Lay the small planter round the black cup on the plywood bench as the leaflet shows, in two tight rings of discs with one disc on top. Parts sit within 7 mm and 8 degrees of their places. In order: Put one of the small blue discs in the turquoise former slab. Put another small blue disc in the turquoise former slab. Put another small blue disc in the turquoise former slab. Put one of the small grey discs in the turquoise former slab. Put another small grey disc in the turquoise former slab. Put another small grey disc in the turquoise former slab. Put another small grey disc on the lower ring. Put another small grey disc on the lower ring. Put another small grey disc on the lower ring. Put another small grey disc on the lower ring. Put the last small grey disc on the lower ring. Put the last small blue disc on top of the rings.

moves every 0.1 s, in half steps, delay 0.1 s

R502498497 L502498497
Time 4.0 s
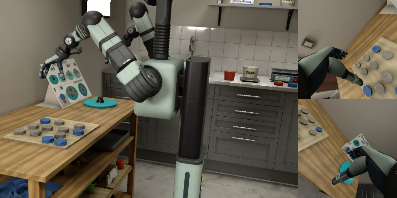C513 R459558697500600500403500525081t513490603i518589604m503590605r489590602e491490634 L396570619500600499597500475081t513510603i518411604m503411605r489410602e451505555

B499499502
B497496509
B495491518
B492487527
B489483536
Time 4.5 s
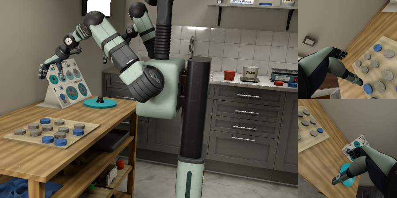C513 R456558696500600500402500521081t513490603i518589604m503590605r489590602e491490634 L397570616500600499598500478081t513510603i518411604m503411605r489410602e454505554

B487479544
B485476551
B484473558
L501500498 B482470564
B481467569
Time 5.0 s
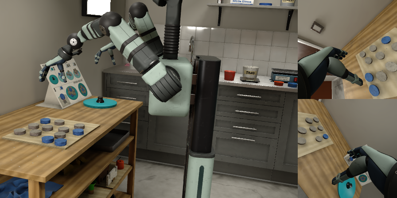C513 R445558691500600500400500502081t513490603i518589604m503590605r489590602e491490637 L402569601500600499600500498081t513510603i518411604m503411605r489410602e468505551

B480465573
B479463577
B478462579
B478461580
B479462579
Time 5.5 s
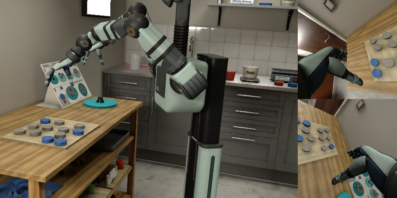C513 R430558679500600500404500473081t513490603i518589604m503590605r489590602e490490641 L415570581500600499596500527081t513510603i518411604m503411605r489410602e492505552

B479463578
B479463577
B480464574
B481467569
B482470564
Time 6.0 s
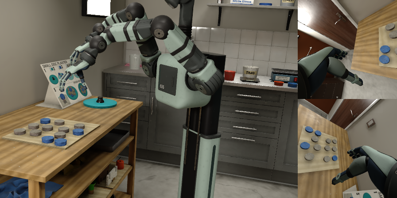C513 R419558664500600500416500446081t513490603i518589604m503590605r489590602e487490644 L433570565500600499584500554081t513510603i518411604m503411605r489410602e515505561

B483473558
B485475552
B487479544
B490483536
B492487528
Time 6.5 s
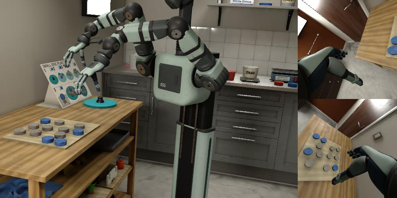C513 R414558652500600500428500430081t513490603i518589604m503590605r489590602e485490646 L448570558501600499572500569081t513510603i518411604m503411605r489410602e531505571

B494491520
B497496510
hold
hold
hold
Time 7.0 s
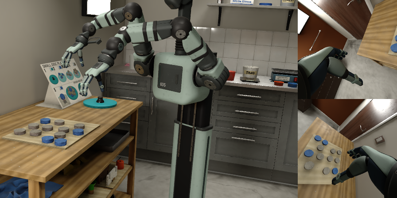C513 R413558648500600501432500427081t513490603i518589604m503590605r489590602e484490647 L452570556501600499568500573081t513510603i518411604m503411605r489410602e535505574

hold
hold
Rm500499500
Ri498500500m500487500r500493501
Ri497500500m500460488r500468497
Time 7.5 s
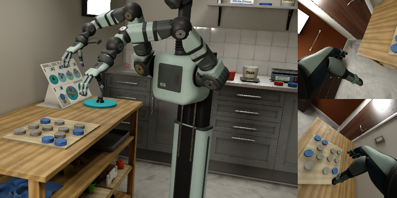C513 R413558649500600500432500427081t513490603i518589604m503589605r489590602e484490647 L452570556501600499568500573081t513510603i518411604m503411605r489410602e534505574

Ri496500500m501454471r501447475
Ri497500500m502465461r502455458
Rm502485470r501478462
hold
Rm500499495r501499493
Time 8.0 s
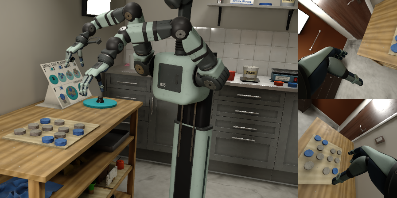C513 R413558648500600500432500427061t513489603i513589604m505537564r491533561e484490647 L452570556501600499568500573081t513510603i518411604m503411605r489410602e534505574

Rm500500498r501500495
R500504500500502500500t500503501i500497501 L510498497
R494514501500504500500t500507501i500494501 L519498494
R485530504500510500500t500510501i500491501 L535498486
R471550506499516502500t500506500 L556500477
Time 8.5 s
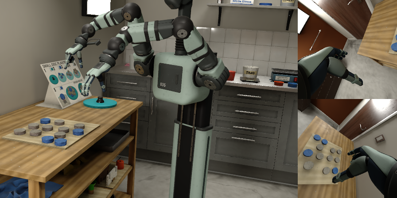C513 R411562649500600500429500430051t513496605i513582605m505537562r492533556e481491646 L456570555501600499568500573081t513510603i518411604m503411605r489410602e538504572

R458568507499522502500t500504500i500496500 L575498468
R451580506500526500500t500505501i500494501 L587498462
R447584508502528501500t500501500i500499500 L586498464
R446588510502530501500 L574498470
R447588511502530501500e440560474 L555498478
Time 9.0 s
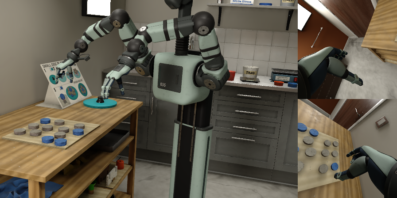C513 R398582650500600500415500447043t513501605i513577606m505537562r492533556e469499642 L475570546500600499569500573081t513510603i518411604m503411605r489410602e554499562

R445588512500528503500i499501500e442566475 L537498487
R443588510500528503500 L520500493
R446586510502528501500
R451578509500526500500
R458566507499522502500
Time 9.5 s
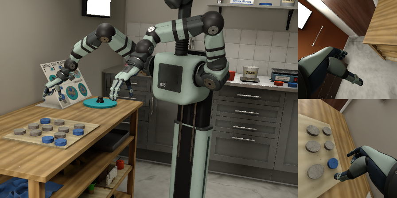C513 R383607653501600500404501471045t513500604i512578605m505537562r492533556e454516637 L481570544500600499569500573081t513510603i518411604m503411605r489410602e562498559

R469548505500516503500
R482528504500510503500 L504498501
R493512502500506503500
R500504500
hold
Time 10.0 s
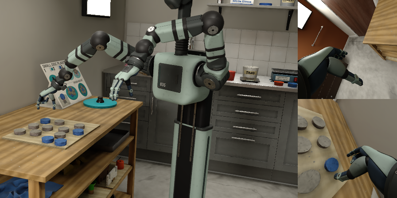C513 R376617654500600500402499482045t513500604i512578605m505537562r492533556e448526637 L481570544501600499569500573081t513510603i518411604m503411605r489410602e562498559

hold
R502498501
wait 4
R506496499 L507498500
hold
R504496501
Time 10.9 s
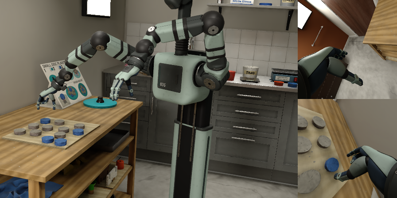C513 R376617654499600500402499482045t513500604i512578605m505537562r492533556e448526637 L482569544501600499569500573081t513510603i518411604m503411605r489410602e562498559

L503498500
hold
hold
R501504498
R502514497500500497500
R503528492
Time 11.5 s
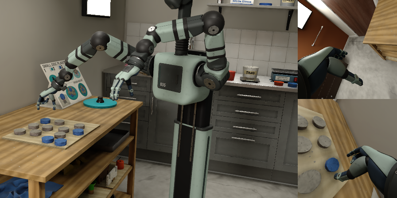C513 R376618653500600500402500482045t513500604i512578605m505537562r492533556e448526637 L482569544501600499569500573081t513510603i518411604m503411605r489410602e562498559

R503540490
R501544491
R501540496
R502528497
R503518500t500502500i501499500
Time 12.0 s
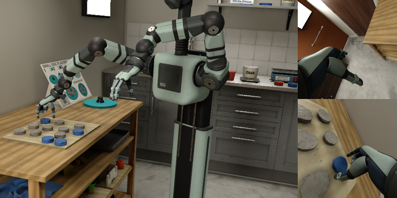C513 R376629651501600500402501482045t513500604i512578605m505537562r492533556e445533636 L482569544501600499569500573081t513510603i518411604m503411605r489410602e562498559

R503510500t500505500i501495500e499520492
R503508500t500509500i500492500e500516493
Rt500511500i500490500
Rt500511500i500489500
Rt500499500i500499500
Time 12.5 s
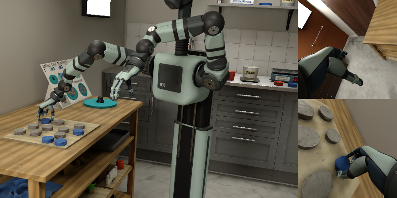C513 R376632651501600500402501482032t513509604i513570605m505537562r492533556e444536635 L482569544501600499569500573081t513510603i518411604m503411605r489410602e562498559

Rt500505500i500494500m500500499r500500499
Rt501513499i501487499m500500497r500500497
Rt501516498i501484498
R502496501t501519497i502482497m500500497r500500497
R502486501500500503500m500500497
R503472502r500500498
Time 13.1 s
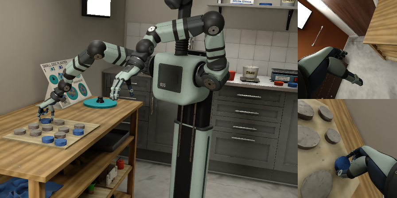C513 R376632651501600500402501482030t513510605i513568606m505537559r492534552e444536635 L482569544501600499569500573081t513510603i518411604m503411605r489410602e562498559

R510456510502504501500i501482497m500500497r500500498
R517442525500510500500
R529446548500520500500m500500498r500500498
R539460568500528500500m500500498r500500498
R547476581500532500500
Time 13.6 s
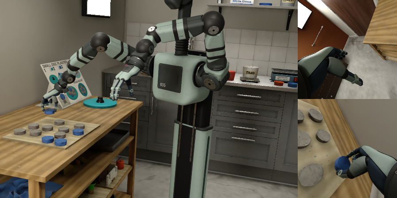C513 R380620659500600500400500493030t513510605i513568606m505537555r492534549e448527635 L482569544501600499569500573081t513510603i518411604m503411605r489410602e562498559

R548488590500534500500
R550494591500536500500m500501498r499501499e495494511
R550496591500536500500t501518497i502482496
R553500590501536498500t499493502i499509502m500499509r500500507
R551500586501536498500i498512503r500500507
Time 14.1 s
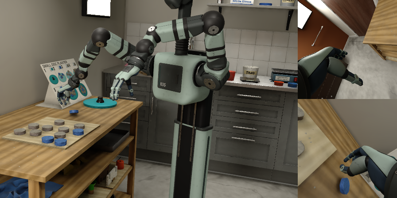C513 R393617684499600500404499526003t514528602i514549602m505538553r491534548e448522640 L482569544501600499569500573081t513510603i518411604m503411605r489410602e562498559

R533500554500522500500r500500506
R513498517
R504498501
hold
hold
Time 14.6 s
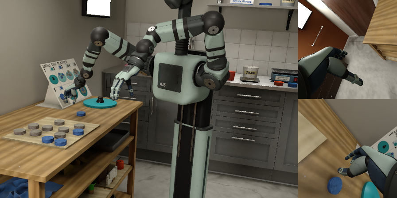C513 R398617694500600500408500539020t512517605i512562606m505536562r491534555e446521643 L482569544501600499569500573081t513510603i518411604m503411605r489410602e562498559

hold
R511502505500504500500t500499500i500501500
R522508511500508500500t500495500i500504500
R536514519500514500500t500492500i500508500
R550522527500520500500t500490500i500510500
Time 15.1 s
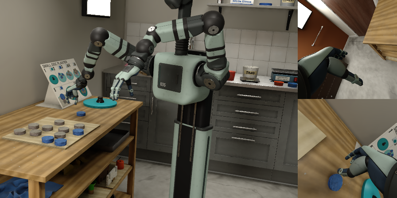C513 R401619695500600500410500543024t512514605i512565606m505536562r491534555e446522643 L482569544501600499569500573081t513510603i518411604m503411605r489410602e562498559

R555524530500522500500t500489500i500511500
R550520527500520500500t500491500i500508500
R536514519500514500500
R522508511500510500500
R511504505
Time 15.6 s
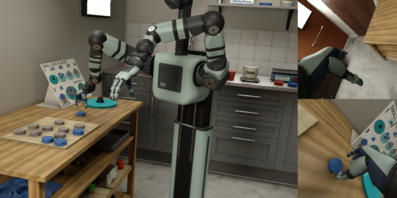C513 R412625702500600500418500558043t512501605i512577606m505536562r491534555e444526644 L482569544501600499569500573081t513510603i518411604m503411605r489410602e562498559

hold
R504498501
hold
R503498500
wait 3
R498512496
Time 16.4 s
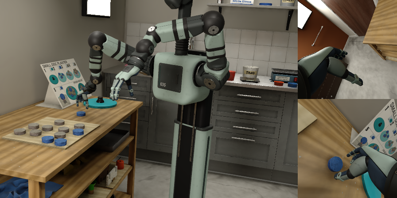C513 R413625702500600500419500559044t512500605i512578606m505536562r491534555e443526643 L482569544501600499569500573081t513510603i518411604m503411605r489410602e562498559

R496526492
R495532494
R498532496
R501524498t500504500i500496500
R502512501t500507500i500493500
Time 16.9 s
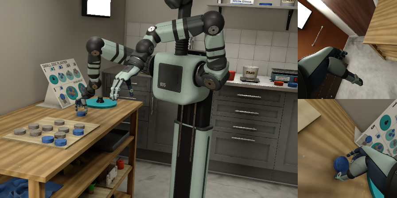C513 R412633701500600500419500559044t512501605i512577606m505536562r491534555e441533642 L482569544501600499569500573081t513510603i518411604m503411605r489410602e562498559

Rt500510500i500490500
R503498500t500509500i500490500
Rt500509500i500503500
Rt501500500i501498500
Rt501506500i501489499m500500498r500500498
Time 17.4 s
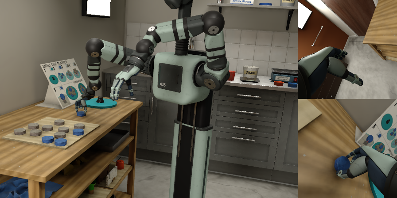C513 R412634701500600500419500559031t512510605i512572606m505536562r491534555e441534642 L482569544501600499569500573081t513510603i518411604m503411605r489410602e562498559

Rt501510499i502480498m500500497
R502496501t500514498r500500498
R503488500t501518497i502482497m500500497r500500498
R503476502t501519497i501483497m500500497r500500498
R504456508500504500500r500500498e514468498
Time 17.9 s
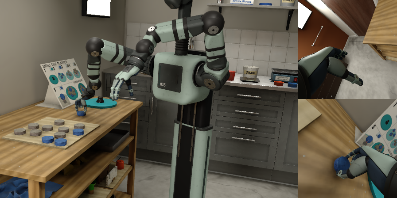C513 R412632701500600500419500559030t513509605i513567606m505536559r491534552e441534642 L482569544501600499569500573081t513510603i518411604m503411605r489410602e562498559

R509440519500506500500m500500497r500500498
R515442541500514500500
R521454563500522500500m500500497r500500498
R528468580500528500500
R537480591500532500500m500501498r500501498
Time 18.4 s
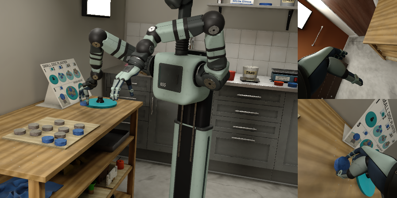C513 R415619712500600500428500569030t513509605i513567606m505536554r492534549e443523647 L482569544501600499569500573081t513510603i518411604m503411605r489410602e562498559

R544490592500532500500
R548496590500532500500
R552498588500534500500e480514557
R556498586500534500500r500501499e482516556
R560498584500534500500
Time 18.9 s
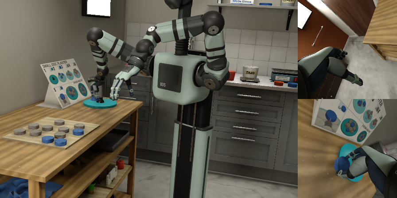C513 R427617737500600500453500588031t513509605i513567606m505537553r491535548e438522664 L482569544501600499569500573081t513510603i518411604m503411605r489410602e562498559

R560498581502532501500
R564500579502532501500
R563498573500532500500
R556498563500528500500
R545498550501520498500
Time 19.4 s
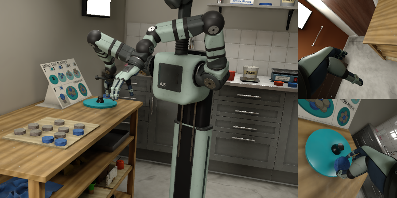C513 R443617759500600500482500598031t513509605i513567606m505537553r491536547e436526682 L482569544501600499569500573081t513510603i518411604m503411605r489410602e562498559

R531498532501514498500
R517498517502508501500
R510498507
R506498505500502500500
hold
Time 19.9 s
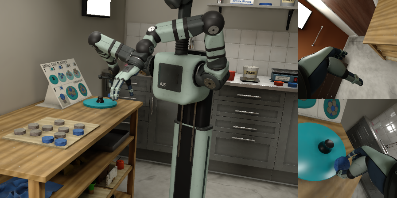C513 R449617766500600500491500600031t513509605i513567606m505537553r491536547e436528689 L482569544501600499569500573081t513510603i518411604m503411605r489410602e562498559

hold
hold
R495496504
R489498509
R482506514
R481516516
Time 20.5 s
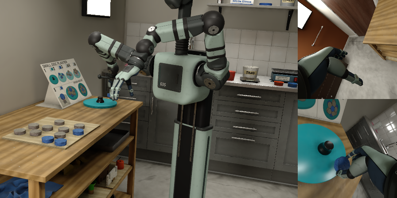C513 R447617767500600500492500600031t513509605i513567606m505537553r491536547e436529690 L482569544501600499569500573081t513510603i518411604m503411605r489410602e562498559

R489528509
R498534503
R501528498
R504520498
R502514501
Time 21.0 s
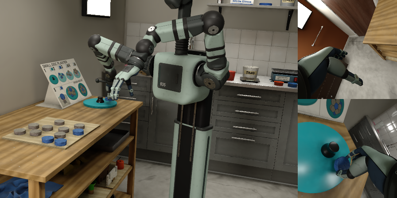C513 R444625769500600500492500600031t513509605i513567606m505537553r491536547e435533693 L482569544501600499569500573081t513510603i518411604m503411605r489410602e562498559

R499512502
R494508501
R493504502t501514499i501487498
R496502502t500505500i500496500
R499502502t500499500i500501500
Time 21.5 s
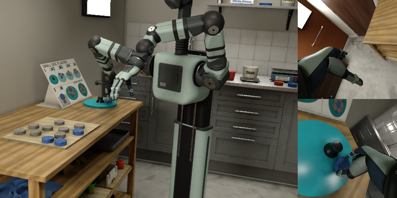C513 R443628770500600500492500600031t513509605i513567606m505537553r491536547e435534694 L482569544501600499569500573081t513510603i518411604m503411605r489410602e562498559

hold
R503498500t500499500
Rt500499500i500501500
Rt500497500i500503500
R503496500t500496500i500504500
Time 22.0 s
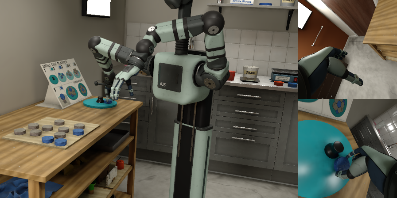C513 R442629770500600500492500600034t513507605i513570606m505537553r491536547e435535695 L482569544501600499569500573081t513510603i518411604m503411605r489410602e562498559

R503488500t500498500i500504500m500499502r500499502
R501474498t500498500i500503500m500500505r500499504
R499456494500498500500t500496500i500505500m500499506r500499504
R495446486m500500505r500499505
R480454463500498500500t500498500m500500504r500499504
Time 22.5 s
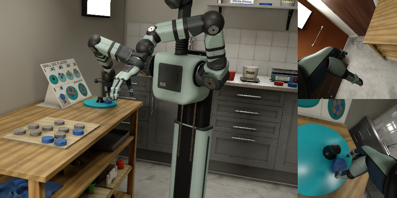C513 R442623769500600500491500600041t513502605i512575606m505537557r492535550e435532692 L482569544501600499569500573081t513510603i518411604m503411605r489410602e562498559

R465470440500496500500m500500503r500499503
R457484424500492500500r500500502
R455494413500492500500
R456498408500494500500m500500501
R458500408500492500500
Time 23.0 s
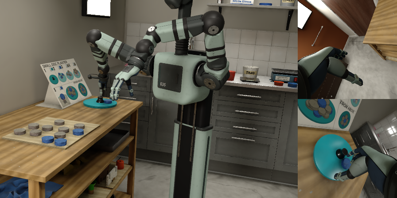C513 R431616749500600500486500599044t513500605i512578606m505536562r492534555e437524668 L482569544501600499569500573081t513510603i518411604m503411605r489410602e562498559

R463502409500492500500e518500411
R465502405500494500500
R469502403500492500500
R472502403499492502500
R476502401499492502500
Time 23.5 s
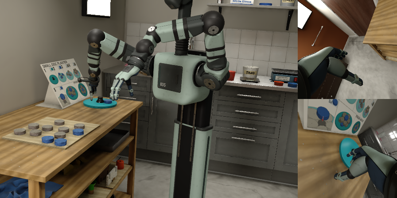C513 R420618722500600500478500598044t513500605i512578606m505536563r492534555e444523645 L482569544501600499569500573081t513510603i518411604m503411605r489410602e562498559

R479502400500492500500
R481504400500492500500
R484504399500494500500e551506433
R491502397500494500500
R495502398500492500500
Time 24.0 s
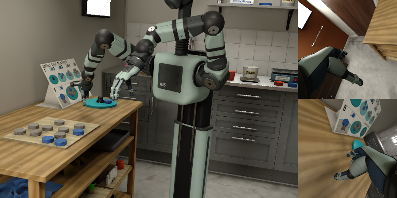C513 R415619696500600500472500596044t513500605i512578606m505536563r492534555e455524630 L482569544501600499569500573081t513510603i518411604m503411605r489410602e562498559

R500502398499492502500
R503504398500492500500e547486473
R505504398500492500500e535472493
R508504397500492500500e528468503
R514504399500492500500e521474505
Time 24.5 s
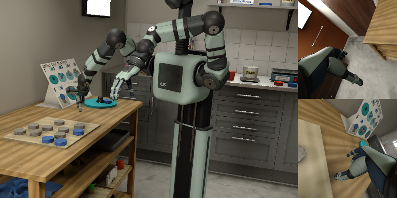C513 R416620667500600501465499594044t513500605i512578606m505536563r492534555e469520620 L482569544501600499569500573081t513510603i518411604m503411605r489410602e562498559

R517504399498492499500e515480506
R521504399498492499500e508486506
R525504402500492500500e502492504
R526504403499492502500e497500500
R528504407499492502500e498508496
